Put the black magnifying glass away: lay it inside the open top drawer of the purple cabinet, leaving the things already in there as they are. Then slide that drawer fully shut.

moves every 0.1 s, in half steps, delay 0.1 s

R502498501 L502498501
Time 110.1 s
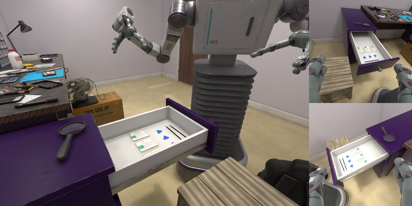C524 R470514441515563424401509488126t500425646i512574647m488574647e514534538 L594521372415552487478489597126t500575645i512426647m488426647e713538421

R493502492t500506500i500494500m500494500
R482506476t500512500i500489500m500489500
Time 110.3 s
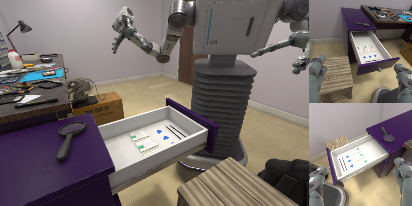C524 R470514441515563424401509488126t500425646i512573647m488573647e514534538 L594521371415552487478489597126t500575645i512426647m488426647e713538420

R474514453499504502500t500511500i500489500m500489500
R468522431499510502500i500498500m500498500
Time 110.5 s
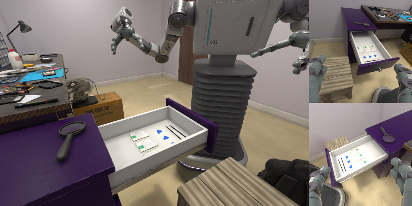C524 R467515438515563424401509488114t500434646i512565647m488565647e512534537 L594521371415552487478489597126t500575645i512426647m488426647e713538420

R467528417500516504500t500504501i500497501m500497501
R468530410499522506500t500497500i500498500m500498500
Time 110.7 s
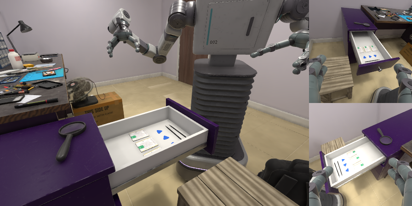C524 R464518430512563423401508492109t500437646i512563647m488563647e507534535 L594521371415552487478489597126t500575645i512426647m488426647e713538420

R468530406498526508500t500500499i500497499m500497499 L501496503
R469530404500528509500t500502499i500498499m500498499
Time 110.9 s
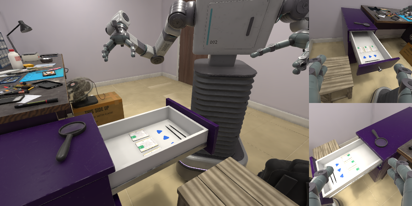C524 R460522420504563423400506500107t500437646i512561647m488561647e502534532 L594521371415552487478489597126t500575645i512426647m488426647e713538420

R468530403500530509500t500506500i500497500m500497500
R467530405501530507500t500516501i500489501m500489501
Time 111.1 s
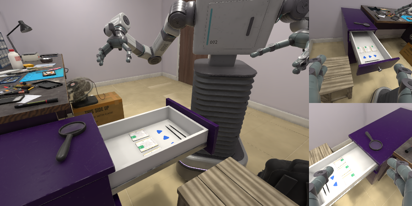C524 R456525409494563423401503510104t500439646i512560647m488560647e497534529 L594521372415552487478489597126t500575645i512426647m488426647e713538420

R464530406501530507500t500501500i500498500m500498500
R463530408501530507500t500505501i500495501m500495501e435498436
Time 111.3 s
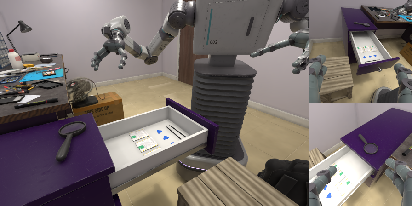C524 R452529399485564424402501520090t500447646i512554647m488554647e490534525 L594521372415552487478489597126t500575645i512426647m488426647e713538420

R463534408501528507500t500493499i500505499m500505499e439500429
R463538408501528507500t500495499e440498420
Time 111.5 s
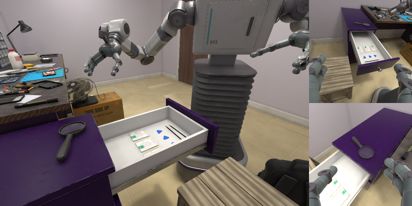C524 R448533389476563427405499530091t500446647i512554647m488554647e483533519 L594521372415552487478489597126t500575645i512426647m488426647e713538420

R464542413502528508500e449498420
R464548413502530508500e457502413
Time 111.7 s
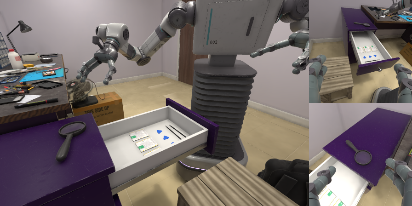C524 R444537380467563430408496539099t500441646i512557647m488557647e477533511 L594521372415552487478489597126t500575645i512426647m488426647e713538420

R467554421501526505500e474508416
R466566426501520505500e488518420
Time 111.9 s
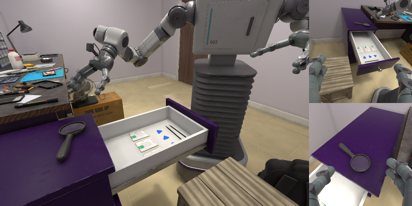C524 R440543371459563434413493548101t500440646i512558646m488558646e472533502 L594521371415552487478489597126t500575645i512426647m488426647e713538420

R470570435501512503500e500524431
R474570448499506502500
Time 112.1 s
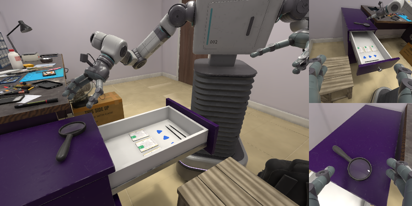C524 R436550363454563438416492554101t500440645i512558646m488558646e471534493 L594521371415552487478489597126t500575645i512426647m488426647e713538421

R479562460
R487544474
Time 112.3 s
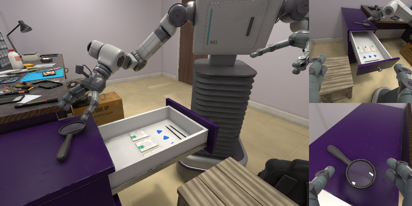C524 R433558358453563438417491555101t500440645i512558646m488558646e471537488 L594521371415552487478489597126t500575645i512426647m488426647e713538420

R494526487500500500500
hold
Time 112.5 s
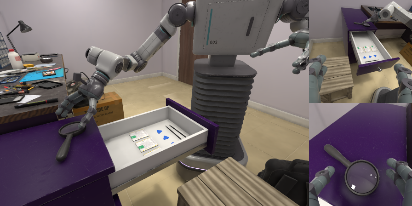C524 R432562355452563438417491555101t500440645i512558646m488558646e472538485 L594521371415552487478489597126t500575645i512426647m488426647e713538420

hold
hold
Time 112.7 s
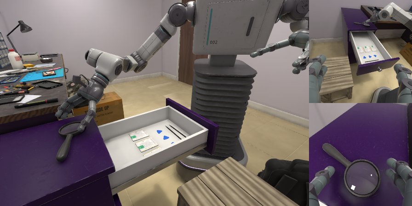C524 R432563355453563438417491555101t500440645i512558646m488558646e472538485 L594521372415552487478489597126t500575645i512426647m488426647e713538420

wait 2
R501494503
R502492504
hold
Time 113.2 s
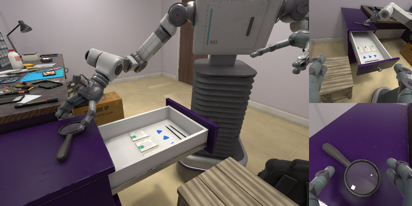C524 R432563355453563438417491555101t500440645i512558646m488558646e472538485 L594521372415552487478489597126t500575645i512426647m488426647e713538420

hold
hold
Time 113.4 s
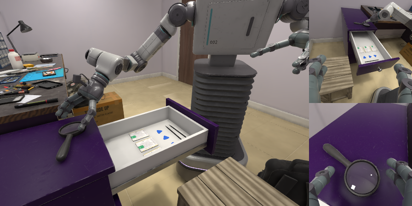C524 R432563355453563438417492555101t500440645i512558646m488558646e472538485 L594521372415552487478489597126t500575645i512426647m488426647e713538420

R499510502
R496524502500498500500
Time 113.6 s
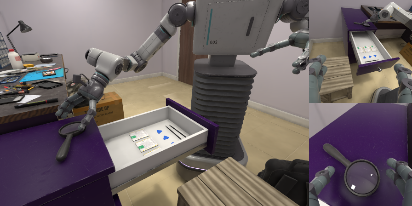C524 R432563355453563438417491555101t500440645i512558646m488558646e472538485 L594521372415552487478489597126t500575645i512426647m488426647e713538420

R498530503
R498524503
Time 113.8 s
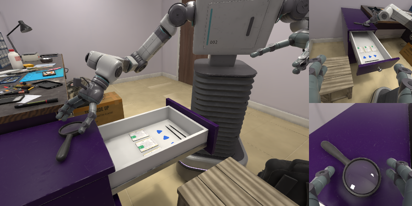C524 R431566355453563438417491555101t500440645i512558646m488558646e472538485 L594521372415552487478489597126t500575645i512426647m488426647e713538420

hold
R501502503
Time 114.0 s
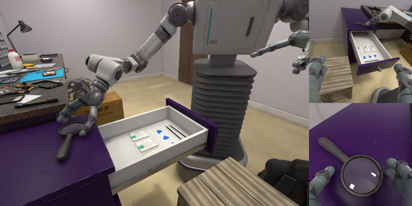C524 R431569356453563438417492554101t500440645i512558646m488558646e473539485 L594521372415552487478489597126t500575645i512426647m488426647e713538420

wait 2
Rt500504500i500497500m500497500
Rt500510500i500491500m500491500
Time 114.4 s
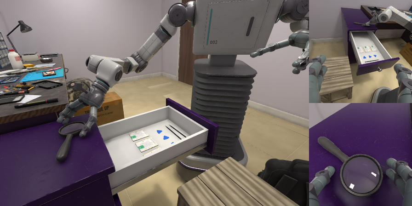C524 R431569356453563438417492554101t500440645i512558646m488558646e473539486 L594521372415552487478489597126t500575645i512426647m488426647e713538420

Rt500513500i500487500m500487500
Rt500509500i500487500m500487500
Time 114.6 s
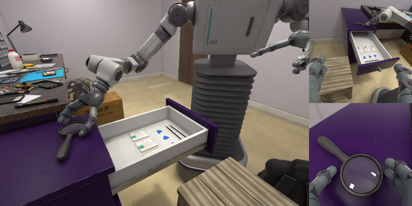C524 R431569356453563438417492554089t500447646i512553646m488553646e473539486 L594521372415552487478489597126t500575645i512426647m488426647e713538420

Rt500505500i500487500m500487500
Rt500492500i500488500m500502500
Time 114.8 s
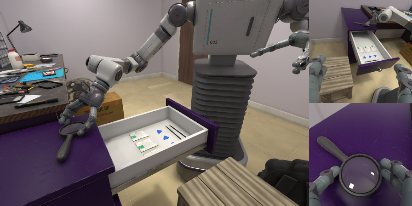C524 R431569356453563438417492554078t500451646i512545646m488547646e473539486 L594521372415552487478489597126t500575645i512426647m488426647e713538420

Rt500502500i500496500m500494500
Rt500514500i500493500m500489500
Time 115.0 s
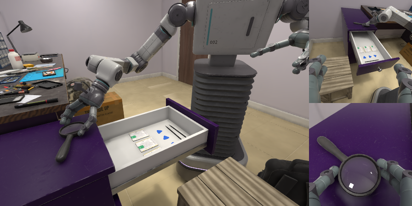C524 R431569356453563438417492554078t500448646i512538646m488547647e473539486 L594521372415552487478489597126t500575645i512426647m488426647e713538420

R500494500t500528497i500484497m500476497
R502478501m500476497e500500496
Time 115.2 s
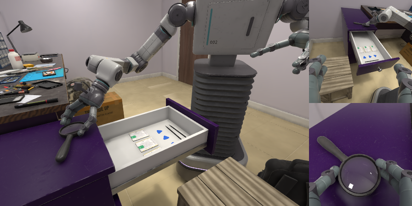C524 R431569356453563438417492554072t500452646i512535646m488546647e473539486 L594521372415552487478489597126t500575645i512426647m488426647e713538420

R507458504t500524496i500487497m500471496e498498496
R524438511500502500500i500493499m500469496
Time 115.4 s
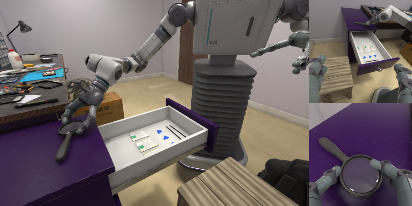C524 R431567356453563438417492554064t500454645i512524644m488548646e473539485 L594521371415552487478489597126t500575645i512426647m488426647e713538420

R545432519500506500500t500522497
R570448526500512500500m500468495
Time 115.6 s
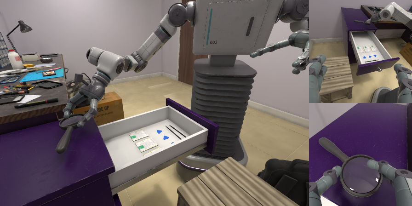C524 R434560357453563439417491555062t500455645i512520643m488548647e472538486 L594521372415552487478489597126t500575645i512426647m488426647e713538421

R589468530501518498500e499498502
R596484529501522498500e445440499
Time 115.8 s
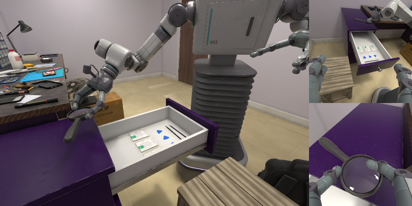C524 R442556360450563441420492559061t500455645i512519643m488548647e473539487 L594521372415552487478489597126t500575645i512426647m488426647e713538420

R593490530500524500500e407390482
R590500535501524498500e413384459
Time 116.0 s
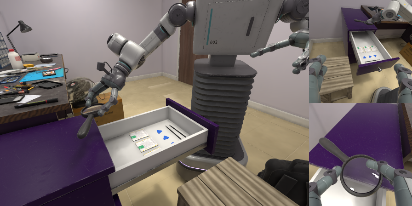C524 R452555363445563445425492566061t500455645i512518643m488548647e469534487 L594521372415552487478489597126t500575645i512426647m488426647e713538421

R589504537502524497500e441410439
R586510535502522497500e464436429
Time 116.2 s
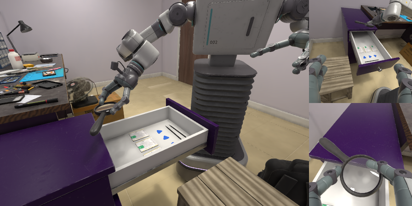C524 R462555367441564451431492572061t500455645i512518643m488548647e459521484 L594521371415552487478489597126t500575645i512426647m488426647e713538420

R571526529501518498500e479452428
R558544524501514498500e487462430
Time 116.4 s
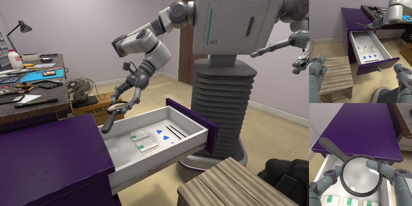C524 R470557370438565455437492577061t500455645i512518643m488548647e455514477 L594521371415552487478489597126t500575645i512426647m488426647e713538420

R541560517501512498500e492468433
R521576507e496470438
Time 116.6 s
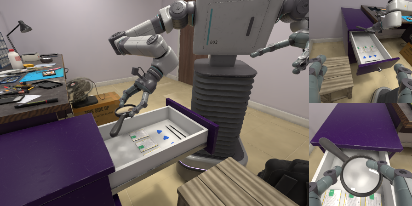C524 R476563372436565459441492580061t500455645i512518643m488548647e453510470 L594521372415552487478489597126t500575645i512426647m488426647e713538420

R502590501e499470442
R485600494e501472441
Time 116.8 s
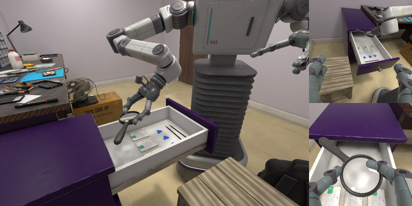C524 R477571372435565460442492581061t500455645i512518643m488548647e453507464 L594521371415552487478489597126t500575645i512426647m488426647e713538420

R469598485e508480442
R457588478e511490449
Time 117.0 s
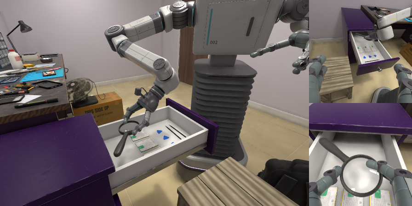C524 R475582371435565460442492581061t500455645i512518643m488548647e453504458 L594521371415552487478489597126t500575645i512426647m488426647e713538420

R454572476e511498460
R459554479e511504469
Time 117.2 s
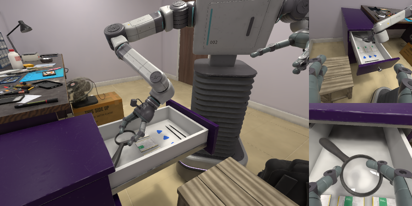C524 R470591368435565460442492581061t500455645i512518643m488548647e454502452 L594521371415552487478489597126t500575645i512426647m488426647e713538420

R474534485e509506480
R488516493
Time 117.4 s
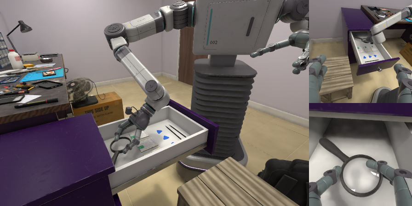C524 R466597366435565460442492581061t500455645i512518643m488548647e455502449 L594521371415552487478489597126t500575645i512426647m488426647e713538420

hold
hold
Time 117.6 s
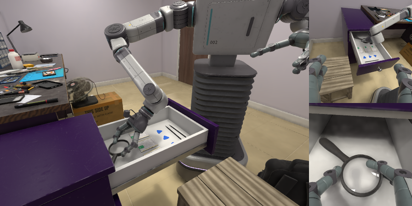C524 R465598365435565460442492581061t500455645i512518643m488548647e455503448 L594521371415552487478489597126t500575645i512426647m488426647e713538420

R499496502
hold
R502502501
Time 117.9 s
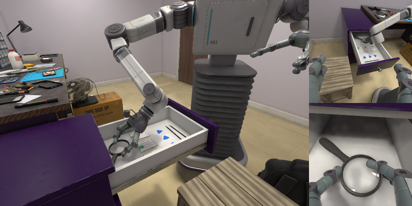C524 R465598365436565460442492581061t500455645i512518643m488548647e455503448 L594521372415552487478489597126t500575645i512426647m488426647e713538420

R502504501
R502506501e505500487
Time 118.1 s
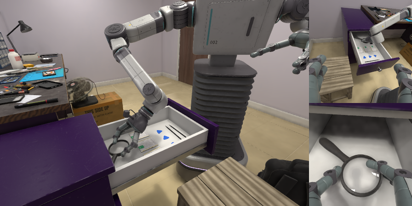C524 R465599365436565460442492581061t500455645i512518643m488548647e455503448 L594521372415552487478489597126t500575645i512426647m488426647e713538420

R499506502e506498485
R502506501
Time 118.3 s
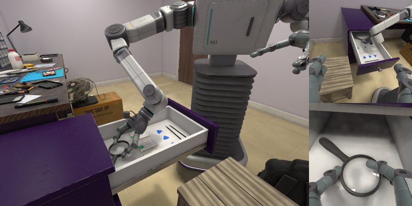C524 R465600365436565460442492581061t500455645i512518643m488548647e456503447 L594521371415552487478489597126t500575645i512426647m488426647e713538420

R502506501
R502506501
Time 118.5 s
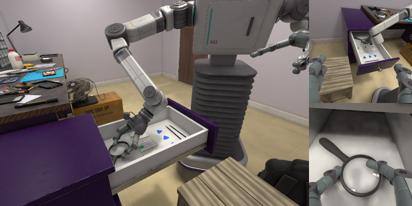C524 R465601365435565460442492581061t500455645i512518643m488548647e456503446 L594521371415552487478489597126t500575645i512426647m488426647e713538421

R501506503
R501506503e505500487
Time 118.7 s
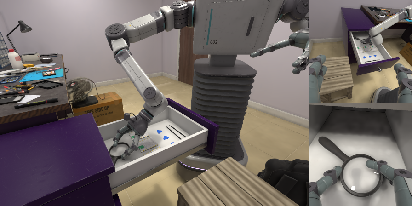C524 R465602365436565460442492581061t500455645i512518643m488548647e456503446 L594521372415552487478489597126t500575645i512426647m488426647e713538421

R502496501e502500497
R501494503e500502500
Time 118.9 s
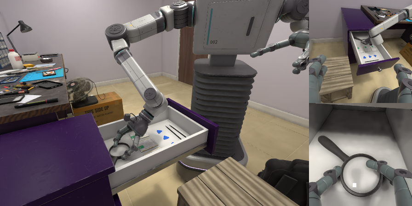C524 R465602365435565460442492581061t500455645i512518643m488548646e457503445 L594521372415552487478489597126t500575645i512426647m488426647e713538421

R499496502
hold
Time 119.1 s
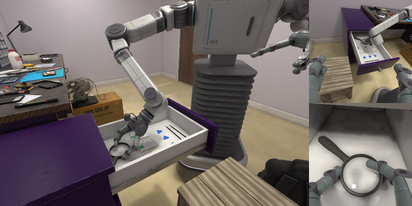C524 R465602365435565460442492581061t500455645i512518643m488548646e457503446 L594521371415552487478489597126t500575645i512426647m488426647e713538421

hold
hold
